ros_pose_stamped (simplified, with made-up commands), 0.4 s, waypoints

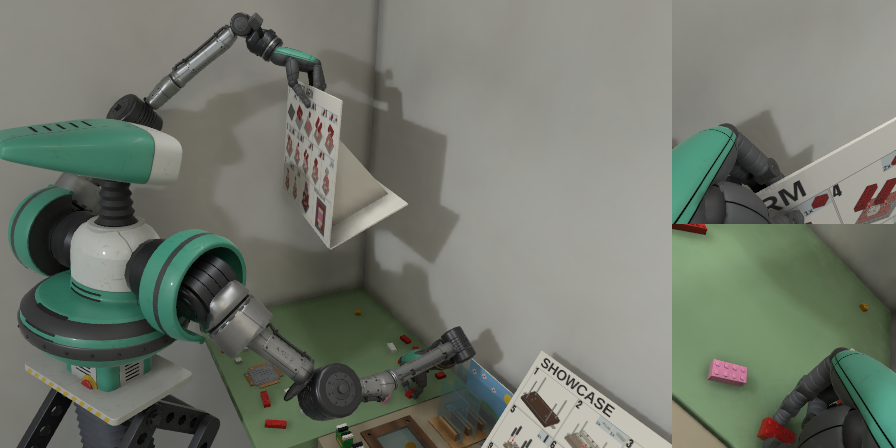R 451 -465 16, 2 3 -100, 38 92 3, 3, tips 15 33 124, 16 59 125, 6 44 69, -10 40 61, -21 40 55. L 454 -162 674, -10 -39 -92, -69 69 -22, 0, tips 15 -35 124, 21 -48 125, 4 -46 123, -11 -45 121, -28 -49 109. Base. Camera -543 -844 878, 79 48 -38, 53 -85 3
right_pose: {position: {x: 0.4514, y: -0.4653, z: 0.0164}, orientation: {x: 0.196, y: 0.981, z: 0.014, w: 0.006}}
right_gripper: {position: 0.0035}
right_thumb: {thumb_x: 0.0149, thumb_y: 0.0328, thumb_z: 0.1243}
right_index: {index_x: 0.0157, index_y: 0.0585, index_z: 0.1254}
right_middle: {middle_x: 0.0060, middle_y: 0.0439, middle_z: 0.0690}
right_ring: {ring_x: -0.0099, ring_y: 0.0400, ring_z: 0.0610}
right_little: {little_x: -0.0212, little_y: 0.0400, little_z: 0.0554}
left_pose: {position: {x: 0.4536, y: -0.1621, z: 0.6741}, orientation: {x: 0.356, y: -0.912, z: 0.166, w: 0.118}}
left_gripper: {position: 0.0000}
left_thumb: {thumb_x: 0.0152, thumb_y: -0.0353, thumb_z: 0.1237}
left_index: {index_x: 0.0211, index_y: -0.0484, index_z: 0.1248}
left_middle: {middle_x: 0.0045, middle_y: -0.0462, middle_z: 0.1229}
left_ring: {ring_x: -0.0115, ring_y: -0.0453, ring_z: 0.1209}
left_little: {little_x: -0.0276, little_y: -0.0491, little_z: 0.1092}
base: {forward: 0.0000, left: 0.0000, turn_left: 0.000}

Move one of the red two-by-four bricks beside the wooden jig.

right_pose: {position: {x: 0.4356, y: -0.4093, z: 0.0466}, orientation: {x: 0.260, y: 0.966, z: 0.013, w: 0.005}}
right_gripper: {position: 0.0000}
right_thumb: {thumb_x: 0.0160, thumb_y: 0.0446, thumb_z: 0.1208}
right_index: {index_x: 0.0176, index_y: 0.0484, index_z: 0.1220}
right_middle: {middle_x: 0.0060, middle_y: 0.0440, middle_z: 0.0656}
right_ring: {ring_x: -0.0099, ring_y: 0.0410, ring_z: 0.0575}
right_little: {little_x: -0.0211, little_y: 0.0405, little_z: 0.0537}
left_pose: {position: {x: 0.4531, y: -0.1618, z: 0.6750}, orientation: {x: 0.356, y: -0.912, z: 0.167, w: 0.117}}
left_thumb: {thumb_x: 0.0172, thumb_y: -0.0628, thumb_z: 0.1118}
left_index: {index_x: 0.0183, index_y: -0.0268, index_z: 0.1129}
left_middle: {middle_x: 0.0054, middle_y: -0.0334, middle_z: 0.1139}
left_ring: {ring_x: -0.0117, ring_y: -0.0441, ring_z: 0.1203}
left_little: {little_x: -0.0276, little_y: -0.0496, little_z: 0.1092}
base: {forward: 0.0000, left: -0.0001, turn_left: 0.000}
